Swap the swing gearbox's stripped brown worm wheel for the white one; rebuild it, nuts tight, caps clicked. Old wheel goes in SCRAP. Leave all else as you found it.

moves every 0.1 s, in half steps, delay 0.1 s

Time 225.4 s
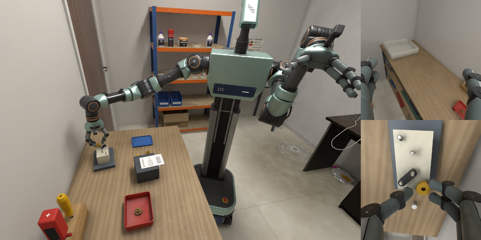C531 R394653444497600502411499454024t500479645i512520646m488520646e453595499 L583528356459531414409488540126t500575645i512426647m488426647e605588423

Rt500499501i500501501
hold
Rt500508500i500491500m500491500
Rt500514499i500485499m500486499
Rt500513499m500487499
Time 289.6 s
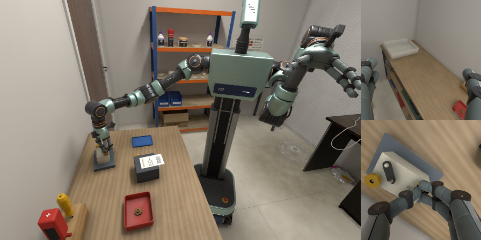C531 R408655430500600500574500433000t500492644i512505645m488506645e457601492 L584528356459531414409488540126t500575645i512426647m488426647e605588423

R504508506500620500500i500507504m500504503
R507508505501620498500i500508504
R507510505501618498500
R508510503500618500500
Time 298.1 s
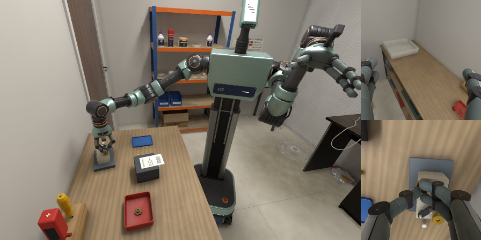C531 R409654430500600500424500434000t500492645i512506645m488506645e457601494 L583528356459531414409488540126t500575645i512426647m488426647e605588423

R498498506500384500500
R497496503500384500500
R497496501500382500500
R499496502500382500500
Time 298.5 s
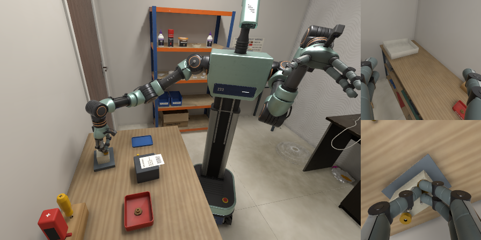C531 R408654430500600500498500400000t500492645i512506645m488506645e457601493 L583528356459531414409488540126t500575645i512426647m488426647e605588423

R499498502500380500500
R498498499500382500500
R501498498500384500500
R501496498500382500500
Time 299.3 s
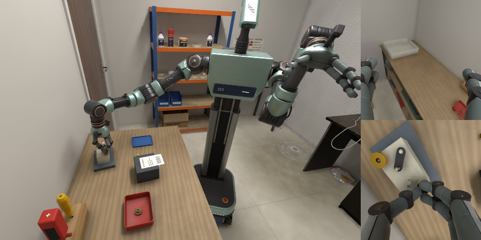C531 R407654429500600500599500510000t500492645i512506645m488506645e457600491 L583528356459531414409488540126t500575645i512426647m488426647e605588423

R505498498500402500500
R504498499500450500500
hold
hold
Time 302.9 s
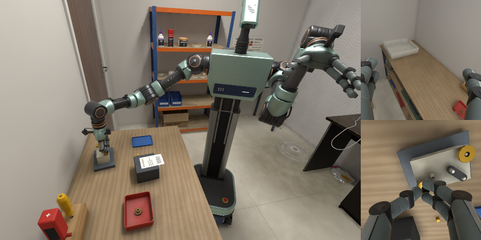C531 R408654428500600500482500598000t500493644i512509647m488507646e458601491 L583529356459531414409488540126t500575645i512426647m488426647e605588423

R509494505500380500500i500497498
R509496505500376500500i500501501m500501501
R506496506500378500500i500502502
R504496508498378499500
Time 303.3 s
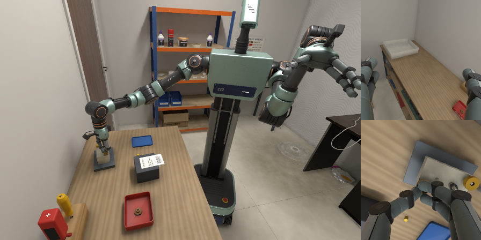C531 R409654429500600501414500551000t500493645i512505644m488506645e458601492 L584528356459531414409488540126t500575645i512426647m488426647e605588423

R502498507498378499500
R502498507500380500500
R504498506500382500500
R502496507500384500500
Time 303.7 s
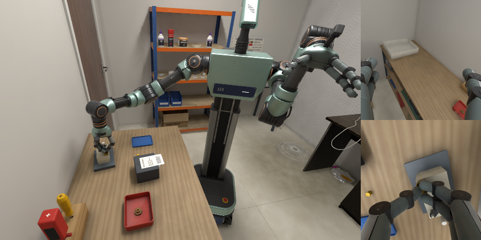C531 R409654430500600500405500468000t500493645i512506645m488507645e457601494 L583528356459531414409488540126t500575645i512426647m488426647e605588423

R500496506500382500500
R499496504500382500500
R499498504500382500500
R499498504500382500500
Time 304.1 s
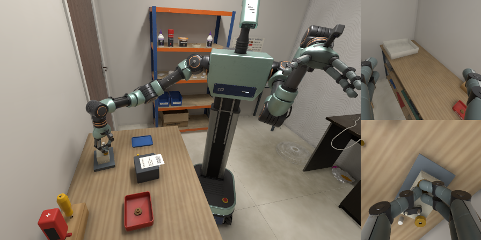C531 R409654430500600500462500408000t500493645i512506645m488507645e457601494 L583528356459531414409488540126t500575645i512426647m488426647e605588423

R497498503500384500500
R497496501500384500500
R500496500500380500500
R500498500500384500500
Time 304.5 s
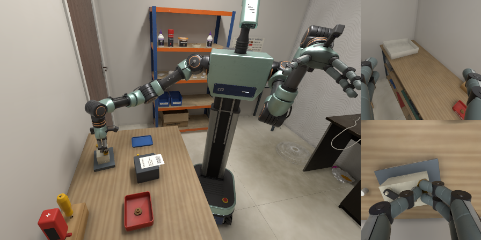C531 R408654430500600500544500410000t500493645i512506645m488507645e457600493 L583528356459531414409488540126t500575645i512426647m488426647e605588423

R501498498500384500500
R501496498500382500500
R501496498500384500500
R501498498500384500500
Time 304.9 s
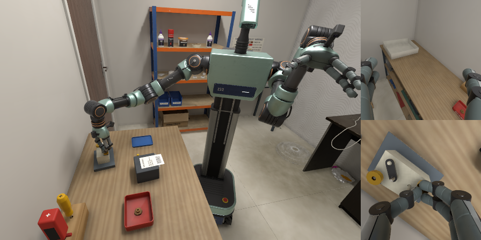C531 R407654430500600501596500473000t500493645i512506645m488507645e457600491 L583528356459531414409488540126t500575645i512426647m488426647e605588423

R503498497497382501500
R505498498497382501500
R504498499500414500500
R504498501500456500500
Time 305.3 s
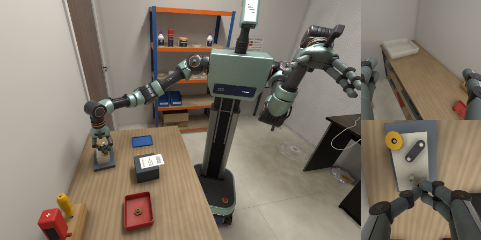C531 R407654429500600500585500553000t500493645i512506645m488507645e458600491 L583528356459531414409488540126t500575645i512426647m488426647e605588423

R502496501
hold
hold
R503502503500532500500
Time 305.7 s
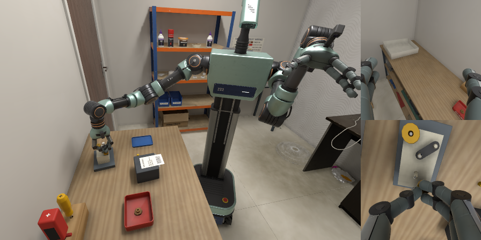C531 R407654429500600500579500561000t500493645i512506645m488507645e458600491 L583528356459531414409488540126t500575645i512426647m488426647e605588423

R502512505500578500500
R502514507500610500500
R502508507500620500500i500501501
R502508507500620500500i500503502m500499501
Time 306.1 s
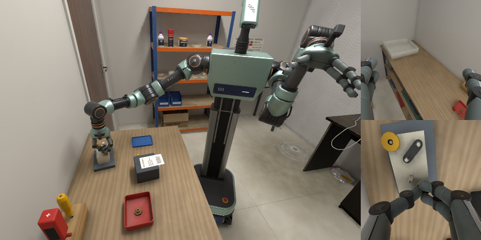C531 R407655429500600499600500509000t500493645i512505645m488506645e458601491 L584528357459530414409488540126t500575645i512426647m488426647e605588423

R504508508501618498500i500504503m500499502
R504508508501618498500i500506503
R504508506503618499500i500508504m500499503
R506508506502618501500i500510503m500500502
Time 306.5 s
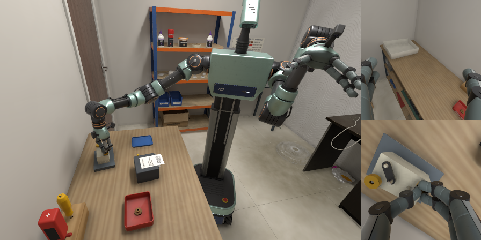C531 R408655430500600499573500431000t500492645i512505645m488505646e457601492 L584528357459531414409488540126t500575645i512426647m488426647e605588423

R507510505500620500500t500501499i500510503m500502502
R507510505501620498500
R507510505501620498500
R508510503501616498500i500497499m500502499
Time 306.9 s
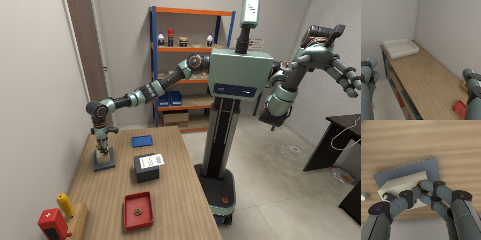C531 R408655430500600500497500400000t500493644i512509646m488505646e457601493 L584528357459531414409488540126t500575645i512426647m488426647e605588423

R508510501501620498500t500500501i500494499m500503498
R508510501501618498500i500493498m500504497
R509510499500616500500t500499501i500494498
R507510498500618500500t500497502m500500501
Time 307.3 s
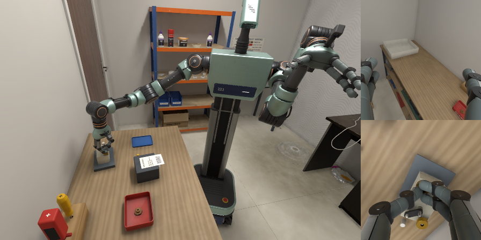C531 R409655430500600500423500437000t500494644i512504645m488507644e457601493 L584528357459531414409488540126t500575645i512426647m488426647e605588423

R506508496500618500500t500495503i500501500
R504508495500618500500t500493504m500498502
R504510495500620500500t500491504i500502500
R501510496498624499500t500490504i500501500
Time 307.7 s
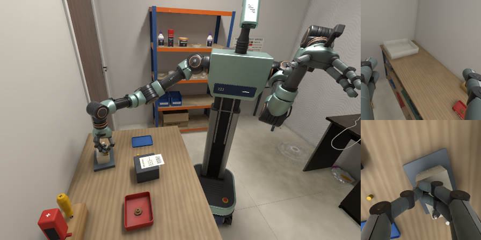C531 R409655429500600500401499516000t500494644i512505645m488507645e458602492 L584528357459531414409488540126t500575645i512426647m488426647e605588423

R501510496498626499500t500489505
R499510496500624500500t500488505m500499500
R499502496500620500500t500487505
R499494496500616500500
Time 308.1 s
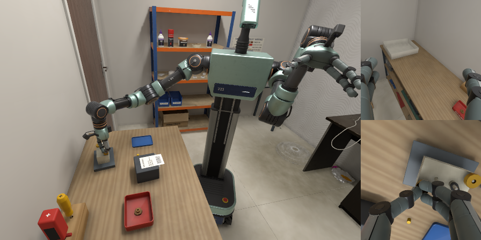C531 R409655429500600500450500587000t500493645i512506645m488506646e458601491 L584528357459530414409488540126t500575645i512426647m488426647e605588423

R501492498500552500500t500497501
R506490502500458500500t500507497
R508492507500398500500t500510496
R507494509500378500500
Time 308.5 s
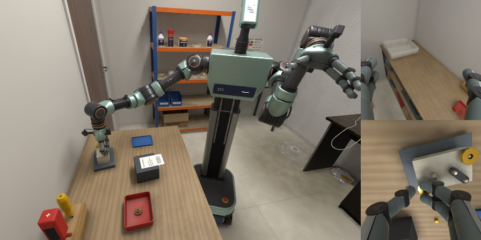C531 R409654428500600500460500592002t500487647i512506645m488506646e458601491 L583529356459531414409488540126t500575645i512426647m488426647e605588423

R506496506500378500500t500504498
R505496504500378500500
R502498505500378500500
R502498507500380500500
